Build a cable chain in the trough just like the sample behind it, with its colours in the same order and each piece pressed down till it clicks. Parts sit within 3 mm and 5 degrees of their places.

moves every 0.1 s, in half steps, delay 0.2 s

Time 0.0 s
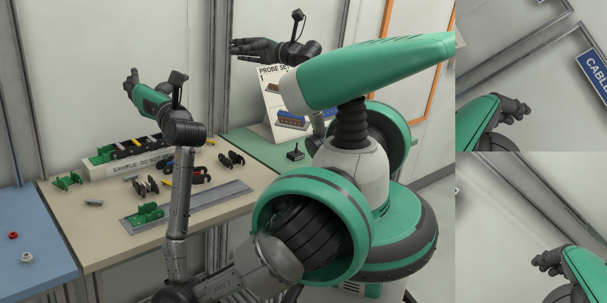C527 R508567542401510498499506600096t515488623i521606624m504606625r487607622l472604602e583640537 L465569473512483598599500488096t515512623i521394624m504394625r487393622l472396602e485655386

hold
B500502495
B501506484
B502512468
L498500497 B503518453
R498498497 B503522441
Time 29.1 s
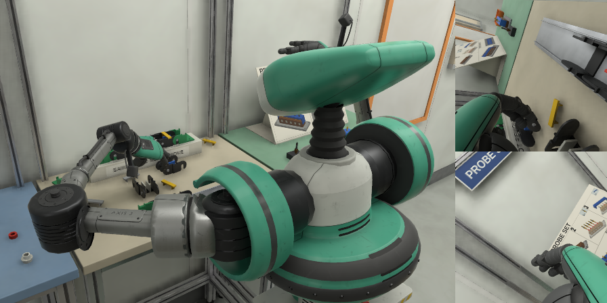C527 R548567544409510540540506591096t515488623i521606624m504606625r487607622l472604602e613640508 L447652507474586544414500448072t515497624i524410625m506410626r490460566l478461560e433610392

hold
hold
hold
L497516502
L492532507
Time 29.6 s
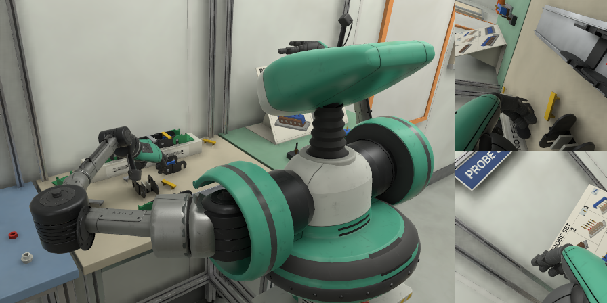C527 R548567544409510540540506591096t515488623i521606624m504606625r487607622l472604602e613640508 L446654508472586544416500446072t515497624i524410625m506410626r490460566l478461560e434610393

L491538512
L492532514e503506514
L493524511
L493516508
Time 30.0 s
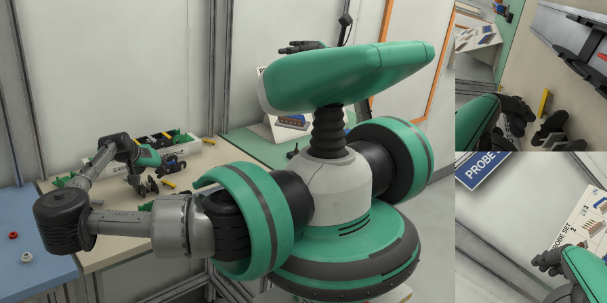C527 R548567544409510540540506591096t515488623i521606624m504606625r487607622l472604602e613640508 L445660509472586544416500446072t515497624i524410625m506410626r490460566l478461560e434613394

L498510504
hold
hold
hold
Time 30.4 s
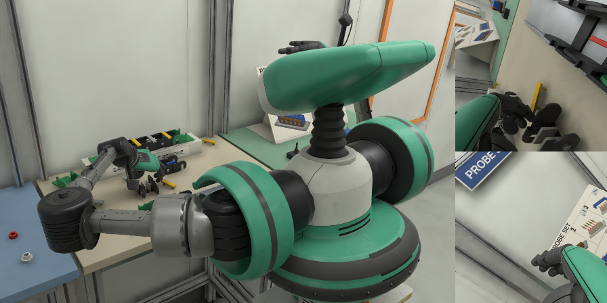C527 R548567544409510540540506591096t515488623i521606624m504606625r487607622l472604602e614640508 L444664511472586544416500446072t515497624i524410625m506410626r490460566l478461560e435613396

Lt500494500i500505500m500505500
Lt500489500i500511500m500511500
Lt500488500i500512500m500512500
Lt500489500i500512500m500512500
Lt500499500i500501500m500501499
Lt501488498i499504499m500504498r500500498l501500498
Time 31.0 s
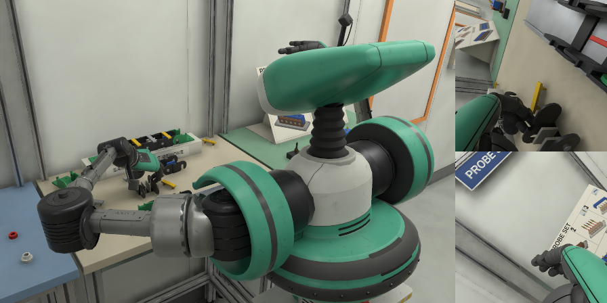C527 R548567544409510540540506591096t515488623i521606624m504606625r487607622l472604602e614640508 L444664511472586544416500446051t515487624i524421626m506420626r490460566l478461560e435613396

Lt502476496i499509498m500509497r500500497
Lt502472494i499513498m500512497r500500497l501500497
Lm500513497r500500497
Lt502471493i498516497m499516496r500500497l501500497
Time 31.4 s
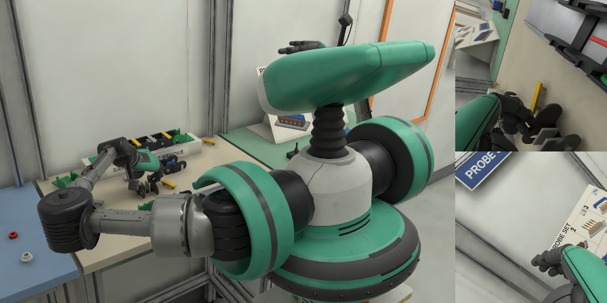C527 R548567544409510540540506591096t515488623i521606624m504606625r487607622l472604602e614640508 L444664511472586544416500446049t515485624i524421625m506421625r490460564l479461558e435613396

Lr500500497
Lr500500497l500499498
Lr500500497l500500498
L503488498
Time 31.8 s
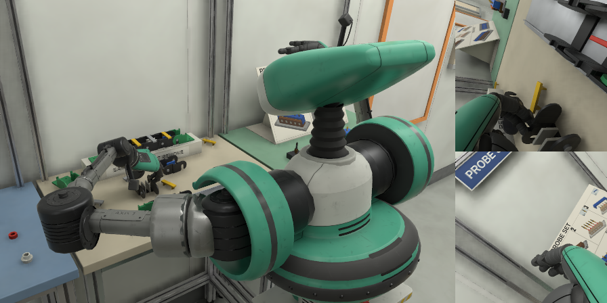C527 R548567544409510540540506591096t515488623i521606624m504606625r487607622l472604602e614640508 L444664511472586544416500446048t515485624i523422625m506422625r490460560l479461554e435613396

L507466496r500499498l500499498
L517454493500490500500
L534456487500474500500
L546464483498458501500r499499499l500499499
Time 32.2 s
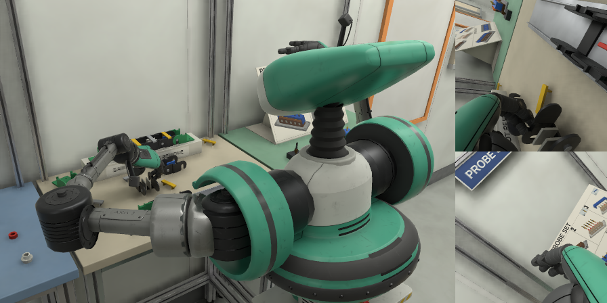C527 R548567544409510540540506591096t515488623i521606624m504606625r487607622l472604602e614640508 L445658510471586543417500444048t515485624i523422625m506422625r491459557l479460552e434611395

L552472482497450499500
L550480483499444498500
L547486485500442500500r500498499
L543490487500442500500
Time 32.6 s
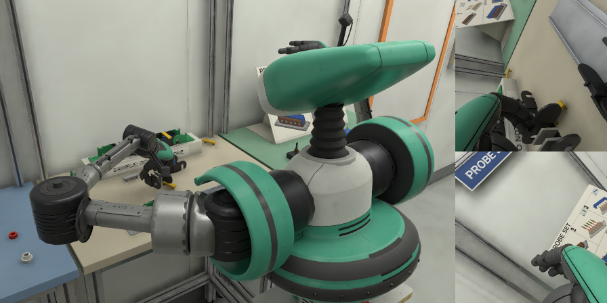C527 R548567544409510540540506591096t515488623i521606624m504606625r487607622l472604602e614640508 L455652506458586530441499419048t515485624i523422625m506422625r490458556l478459551e433605394

L541490488502440499500
L541492488500440500500
L541492488500442500500
L541494488500442500500e528494576
